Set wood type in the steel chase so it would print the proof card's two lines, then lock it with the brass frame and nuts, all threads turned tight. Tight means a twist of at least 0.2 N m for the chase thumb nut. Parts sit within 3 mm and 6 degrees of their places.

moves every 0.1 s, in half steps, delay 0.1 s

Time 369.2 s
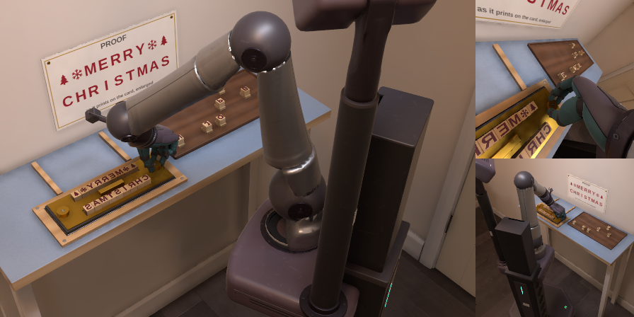C542 R454750523499600500540500592014t514532624i525560625m504562624r490543556l478542551e510640476

R505498503500532500500
R505498503500530500500
Ri496483493
hold
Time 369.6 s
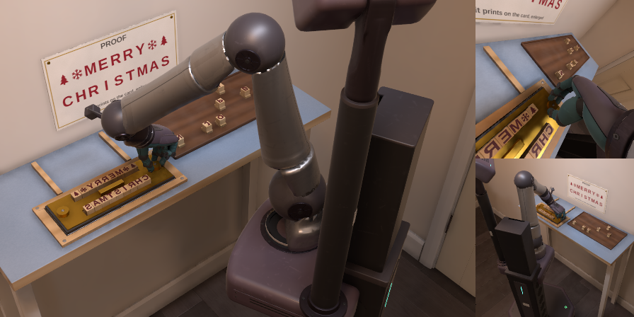C542 R454750524499600500551500586014t514532624i525560625m504562624r490543556l478542551e507641476

hold
R504498500498516499500
R504498500498528499500
R504498500498526499500
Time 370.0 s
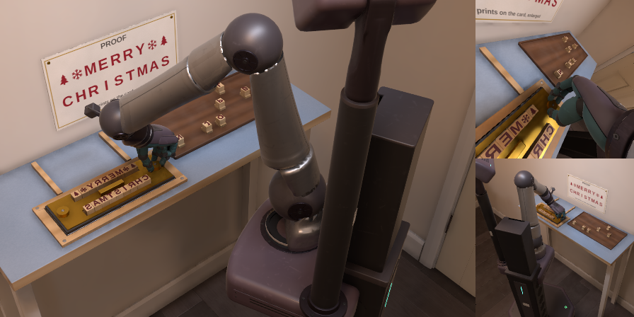C542 R454750524499600500554501584014t514532624i526559624m505562624r490543556l478542551e506641476

hold
R506498502500506500500
hold
hold
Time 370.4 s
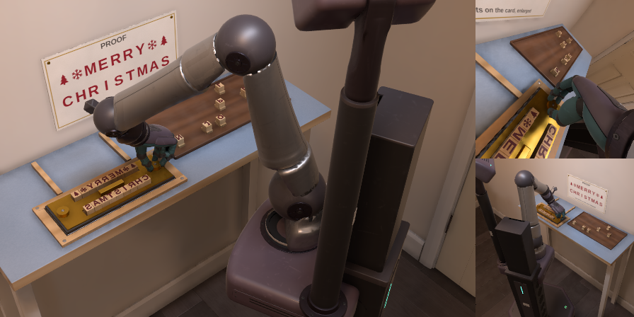C542 R454750524499600500562501578014t514532624i526559624m505563624r490543556l478542551e504642476

Rt510527489i495486494m500487494
Rt504509497i498496498m500495498
Rt500499500i500501500m500501500
Rt500497500i501503500m500503500
Rt501496500i501505500m500505500
Rt501495500i500506500m501506500r500500503l500498504
R502500501t502496500i498506501m501502501r500499504l500499503
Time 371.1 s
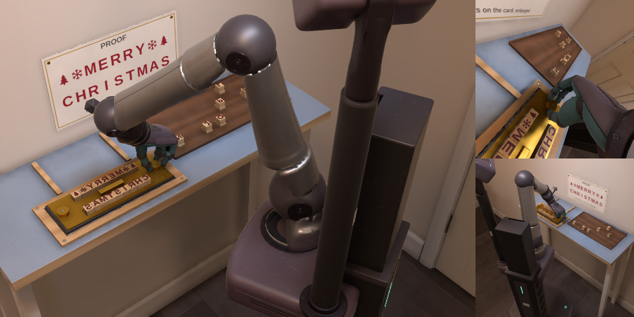C542 R455749524499600500563501578022t513528624i527563624m504566624r490543556l478542551e504642476

Rt501498501i497503501m501500501r500498507l501498506
Rt501500501r500499504
R502498501t500501500m501500500r500500504l500500503
R502496501500498500500r500500502l500500502
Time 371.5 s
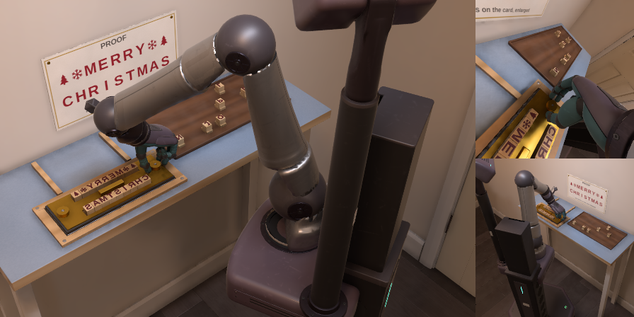C542 R455749524499600500563501577029t515524625i524568625m506568625r490541562l479539557e504642476

R502494501500490500500r500500502l500500502
R502490501500476500500r500500502
R503490499500442500500r500499501
R502490501502410501500r500499501
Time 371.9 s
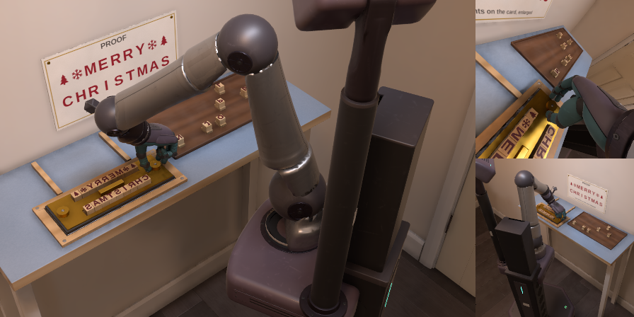C542 R454749524499600500559501581028t515525624i524568625m506568625r490541565l478539559e505641476

R503498499502386501500
R503504499502382501500
R503508499502406501500
R503506499502438501500
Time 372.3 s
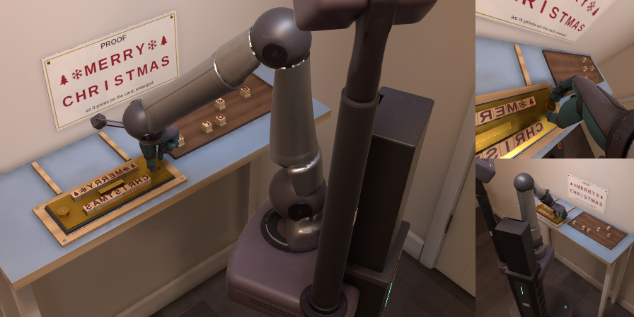C542 R454748524499600500504500600028t515525624i524568625m506568625r490540566l478539559e520638477

R501504498500470500500
hold
hold
hold
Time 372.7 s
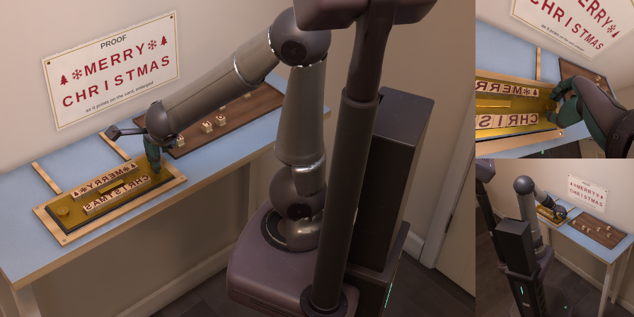C542 R455749524500600500476500597028t515525624i524568625m506568625r490540566l479539559e526638477

Rt500505500i500494500m500494500
R503500502t500511500i500489500m500489500
Rt500506500i500494500m500495500
Rt501510497i499497498m500497498r500500499
R503502499t503524491i498491496m499491495r500500497l500500498
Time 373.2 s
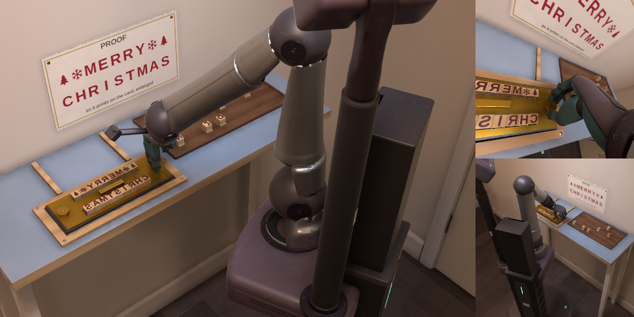C542 R455749524499600500476500597019t515529625i524562626m507563626r490540566l479539559e526637477

R503502499500502500500t504535483i497484493m499485492l501500497
R502500501500520500500t504534484r500500497
R502500504500542500500t504534484i497481493m499483492r500500497l501501498
R502500504500558500500r500500497l501500498
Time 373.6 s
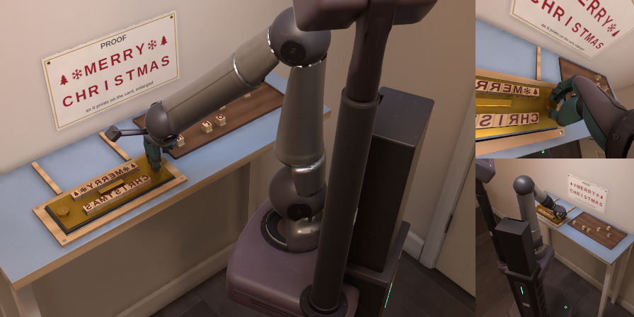C542 R455749523499600500479500598016t515532623i524563625m506563625r491540563l479539557e525638477

R503500502500560500500t506534484r500500497l500500498
R503500502501544498500t509534484i496483493r500500497l500500498
hold
R506500502500510500500t512534484r499501498l500501498
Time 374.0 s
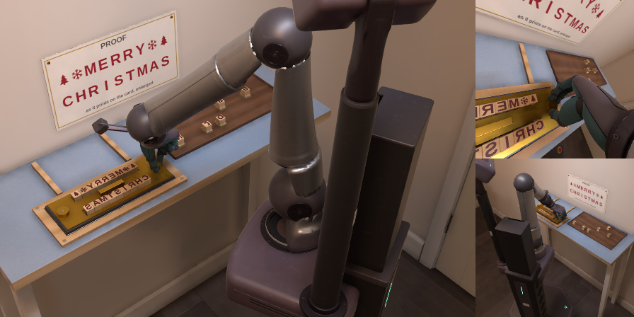C542 R454750524499600500510500600015t509532623i525561625m505562625r491540559l479540554e518638476

hold
hold
R503500502498522499500t513534484r500501499l500501499
R503500502498538499500
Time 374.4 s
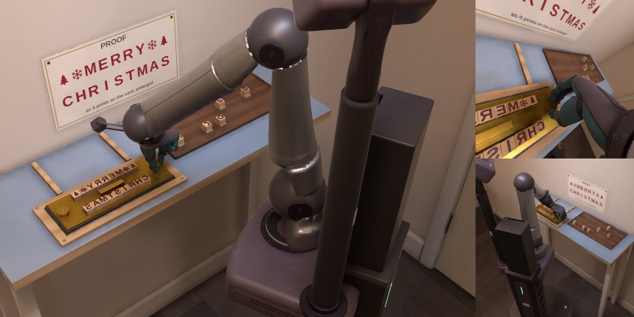C542 R454750524499600500513500599015t510532623i524561625m505562624r490541557l479541552e517639476

R503500502500536500500
Rt515535483r500502499
R502498501500508500500
hold
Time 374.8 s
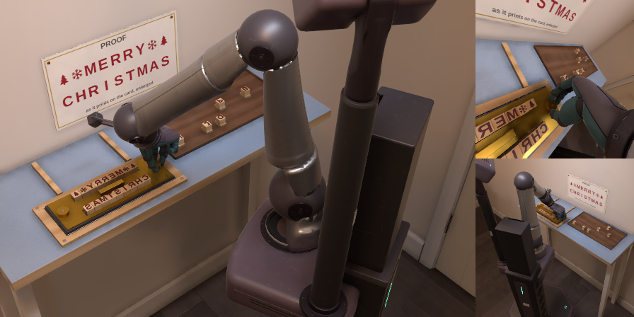C542 R455750524500600500530500595014t509532623i524561625m505561624r490542556l478542552e513639476

Rt516534483i496481492m500486493l500500499
R501498503t513527489i497485495m500489495
Rt504509498i499495499m500496499l501500500
Rt500499500i500501500m500501500l500500501
Rt500497500i499503500m500504500
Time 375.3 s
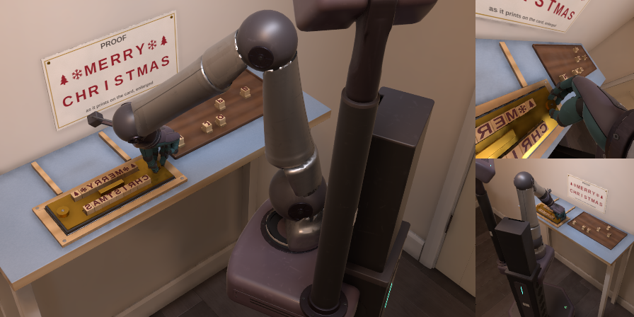C542 R455749523500600500531500595015t509532623i525562625m505561624r490543556l478542551e512639476

Rt500496500i500505500m500505500
Rt504494500i499506500m501507500r500498503l501498502
Rt506495501i499503500m501504501r500499503l501499503
Rt505497501r500498506l501498506
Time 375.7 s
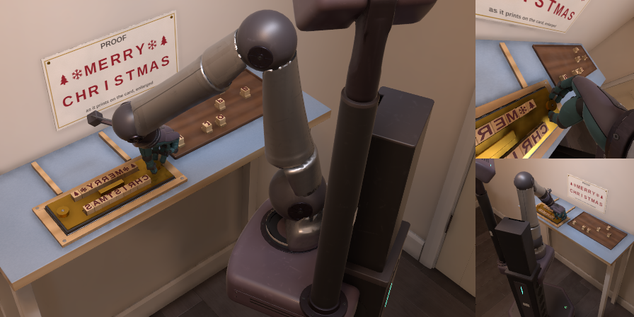C542 R455749524500600500531500595027t511526623i525568625m505567624r490542558l478540553e512639476

Rt502500501r500500504
R502498501t501501500m501500500r500500502l500499504
R502496501500498500500r500500502
R502492501500486500500l500500502
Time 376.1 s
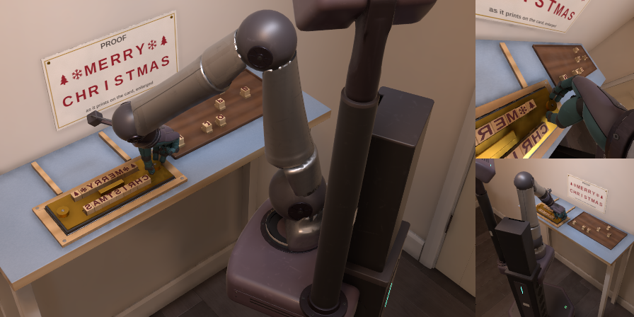C542 R455749524500600500531500595028t514525624i524568625m506568625r490541562l478539558e512640476

R502492501500466500500r500500502
R502494501500430500500r500500502
R502500501500404500500
R503502499500406500500r500499501
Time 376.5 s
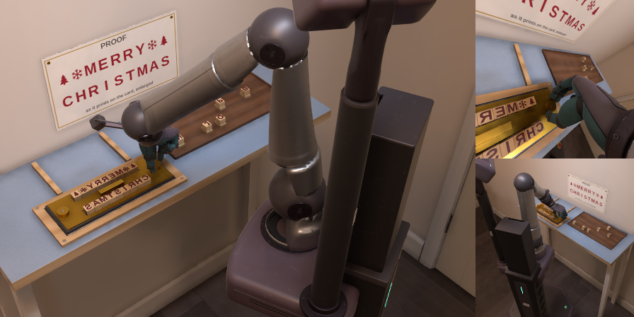C542 R454748524500600500506500600028t515525624i524568625m507568625r490541565l478539560e517639477

R504504498502430501500r500499501
R503502499501460503500
hold
R502500501
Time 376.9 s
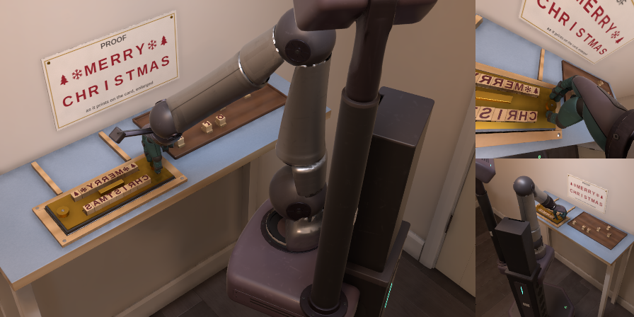C542 R455749524500600500467500594028t515525624i524568625m507568625r490540566l478539560e528637477

R502500501500500500500
hold
Rt500505500i500495500m500494500
R502502501t500511500i500489500m500489500
R502502501498500499500t500509500i500492500m500493500
Rt501509498i499498499m499497498r500500499l501500499
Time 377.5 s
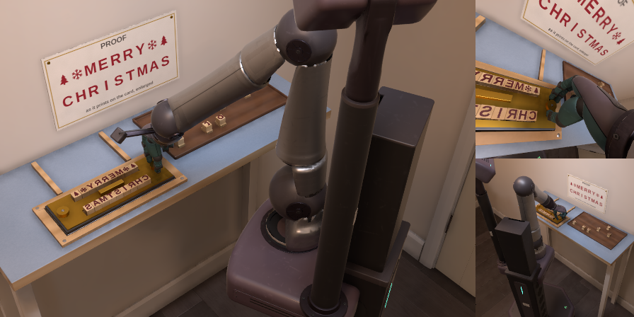C542 R455749524500600500466500594020t515528624i524563626m507563626r490540566l478539560e528637477

Rt503523491i498493496m499491494r500500497l501500497
R503504499t505535483i497486493m499485491
R502502501500504500500t504534484i497485494r500500497l501500497
R502500501500522500500t504535484i497482494m499483493r500500497l501500497
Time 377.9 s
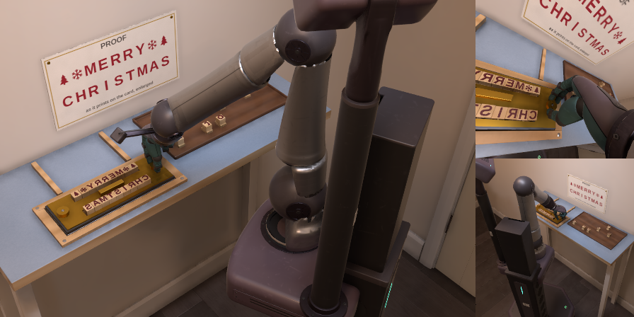C542 R455750524500600500466500594016t515531624i524562625m506562624r490540564l479539557e528637477

R501500503500542500500r500500497
R501500503501558498500r500500497l500500498
R502500501501560498500r500500497l500500498
R503500502501544498500
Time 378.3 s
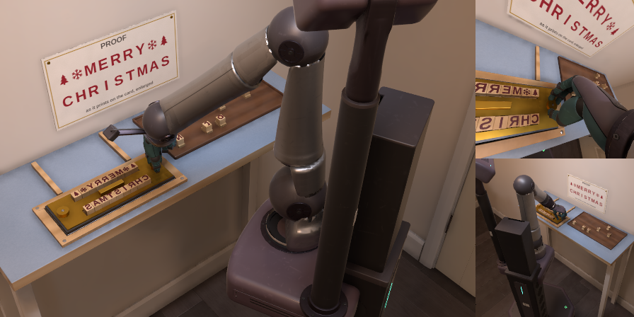C542 R455749523500600500484500599014t512532624i525561625m504561625r491540560l479539554e524638477

R506500502500524500500t510534484m501483492r499501498l500501498
R506500502
Rt513534484i496485494
Rt514534484r500501499l500501499
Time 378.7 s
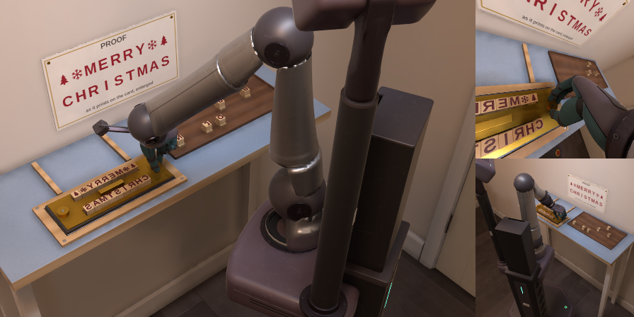C542 R454749524500600500503500600014t508532623i525560625m506562625r490540557l479540552e519638477

R506500502500506500500
R506500502500520500500
R504502500500536500500t514535483i496484493r500502499l500501499
R504502500498534499500
hold
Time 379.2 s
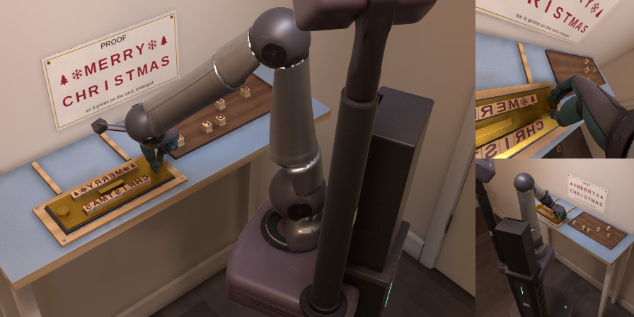C542 R455750524500600500512500599014t509532623i525561625m506562625r490542556l478541551e517639477

R502500501t516534483i495482492m499483491
hold
hold
Rt509519494i498491497m499491496
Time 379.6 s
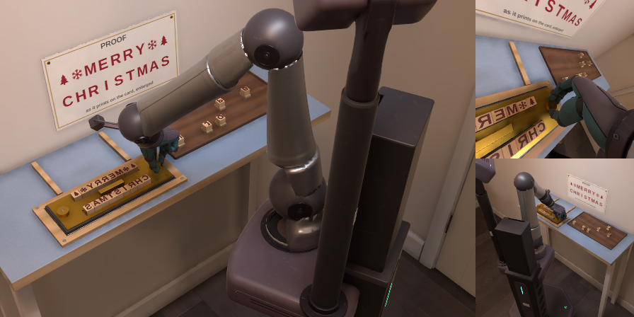C542 R455750524501600500520500598014t509532623i524561625m506561625r490543556l478542550e515639477

Rt500501500i501500500m500500501
Rt500498500i501502500m500502500
Rt501496500i501504500m500504500
Rt503494500i500506500m500506500r500499502l500499501
Rt505494501i499507500m500506500r500497503l501498505
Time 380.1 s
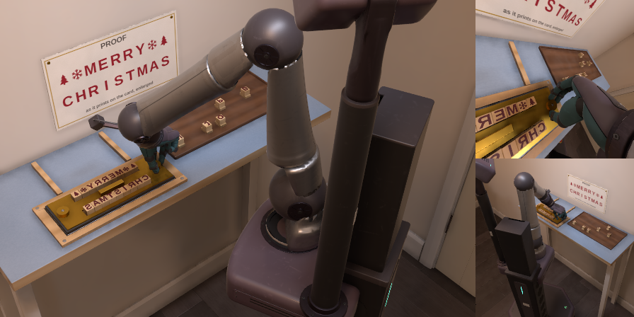C542 R455750524500600500521500598021t509529623i525564625m506565625r490543556l478542550e515639477

Rt505497501i499506500m500503500r500498506l500499504
Rt503500501i498505501r500499504l501498504
Rt503501500i499501500m500499500l501499504
Rt503502500i500501500r500500505l501499505
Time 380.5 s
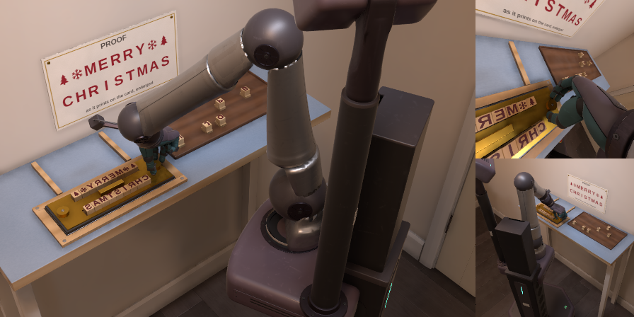C542 R455750524500600500521500598031t513525624i523571625m506569625r490540561l479539556e515639477

R502498501t502506499i500498499m500498499r500500504l500500502
R502490501t501510498i500495500m500496499r500501500l500501499
R502476501t501514497i499493499m500494498r500500497l501500497
R502458501t500496501i500499501m500501501r500500501l500500501
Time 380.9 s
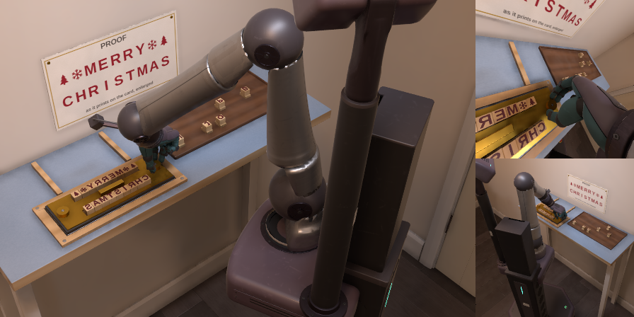C542 R455749523501600499521500598023t515530624i523568625m506566624r490541564l479539558e515639477

R494454494502496501500t499493501
R477462480500488500500l500500502
R449478458500476500500t500497500l500500501
R421490435500462500500m500501500
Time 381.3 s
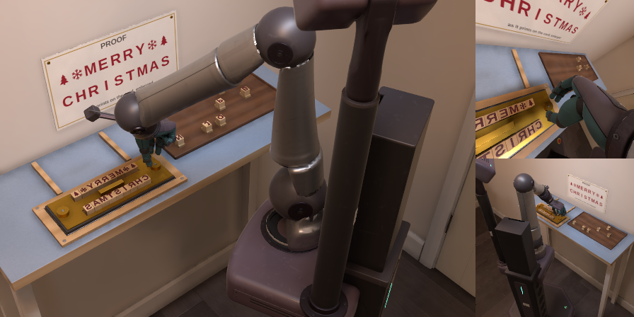C542 R452742522500600500517500599028t515525624i523568626m506568625r490540565l479539559e520638476

R398498415500452500500
R387500406500446500500
R383500401500446500500
R383498401499444502500
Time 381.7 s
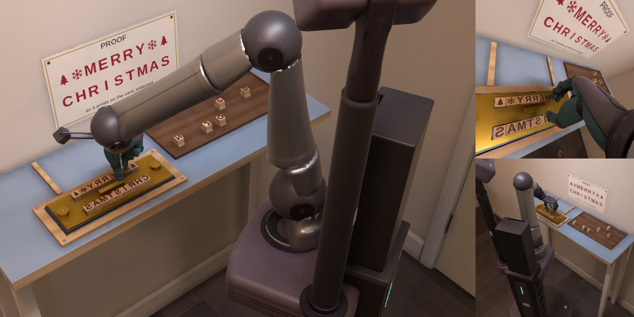C542 R435741507501600500489500599028t515526624i523568626m506568625r490540566l478539559e514639475

R386498403499446502500
R394500410499450502500
R413504428499460502500
R443506452499472502500
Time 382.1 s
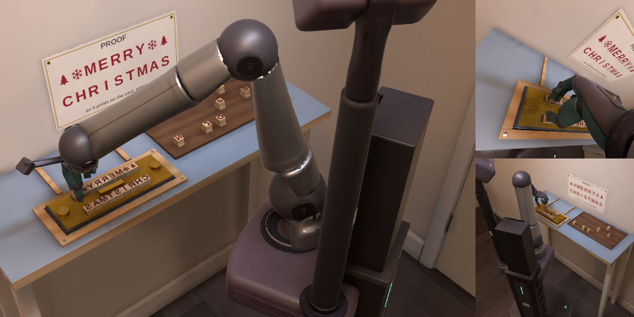C542 R415742491501600500459500591028t515526624i523568626m506568625r490540566l478539559e505642473

R471506474499484502500
R489502491
hold
hold
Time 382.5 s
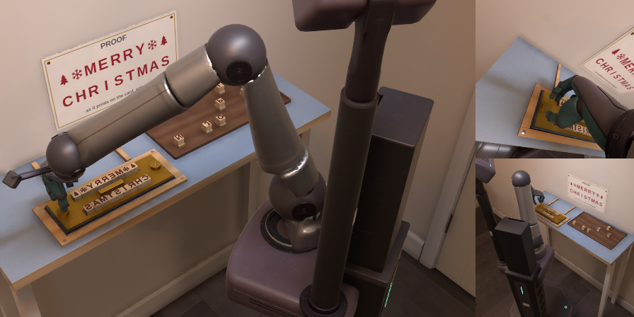C542 R409743486501600500450500587028t515526624i523568626m506568625r490540566l478539559e500643472

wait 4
R503498502
hold
hold
R506508502
R506518502499498502500
R506528502
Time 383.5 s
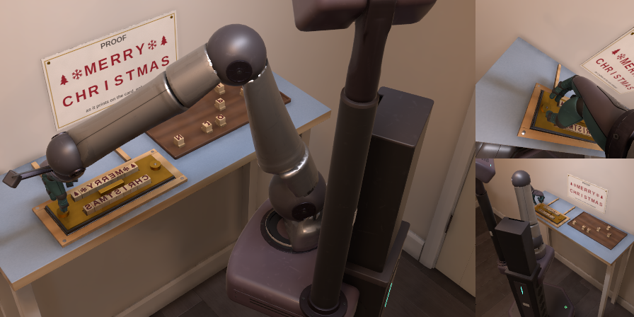C542 R409743486500600500450500587028t515526624i523568626m506568625r490540566l478539559e500643472

R504528500
R503524499
R503518499t500505500i500493500m500494500
R502512501t500511500i500489500m500488500
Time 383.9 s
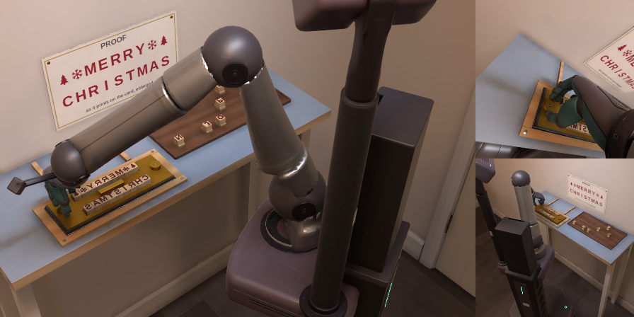C542 R410748486500600500449500586028t515526624i523568626m506568625r490540566l478539559e498644471

Ri500493500
Rt501500500m500499500
Rt502514495i498491496m500495496r500500499l501500499
Rt503528489i497484494m499489493r500500497l501500497
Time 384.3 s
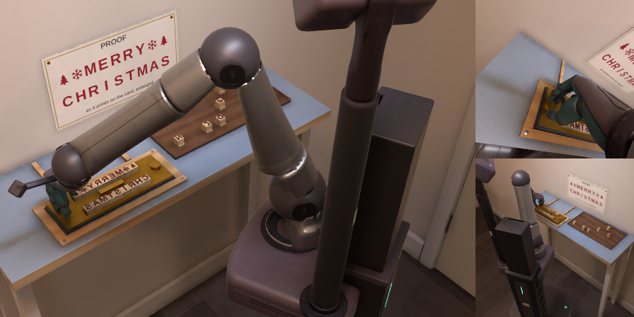C542 R410749486500600500449500586019t515528625i524562627m506561626r490540566l478539559e497645471

Rt505538483i497480492m499484492
Ri497480492r500500497l501500497
Rt506536483i496479491m499484492r500500497l501500497
hold
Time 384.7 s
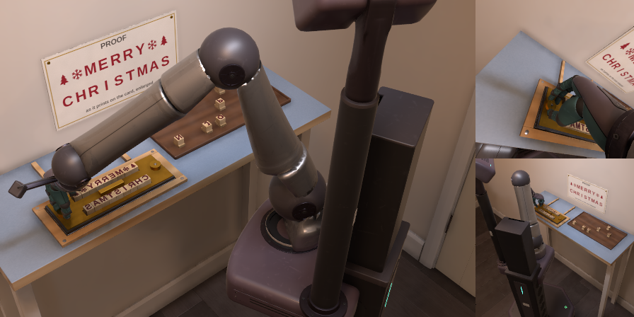C542 R410749486500600500449500586016t514531624i525561626m506560625r490540562l479539556e497645471

R502500501500504500500t507536483r500500497l500500498
R503500502500522500500
R503500502500542500500i498478491r499501497l500501498
R503500502500558500500
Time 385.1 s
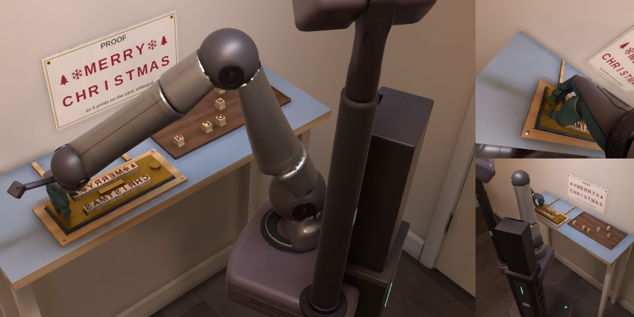C542 R410749486500600500452500588016t513531624i522562626m505560625r491540559l479539554e497645470

R504500500501560498500
R504500500501544498500t511536483r500501499l500501499
hold
hold
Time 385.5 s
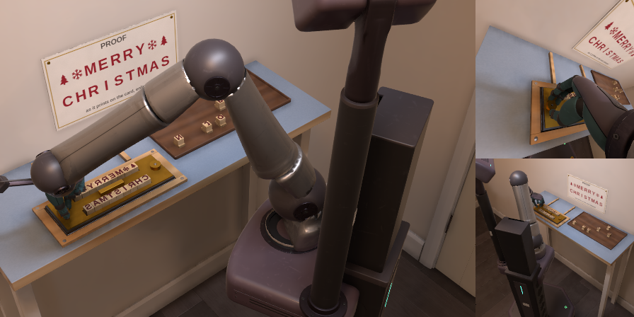C542 R410749486500600500482500598013t508532623i524561626m504560624r490541557l479540552e491648467

Rt515535484r500501499l500501499
hold
R503498502500504500500
R503498502500520500500t516535483i495478491m501485493r499501500
R503498502500536500500
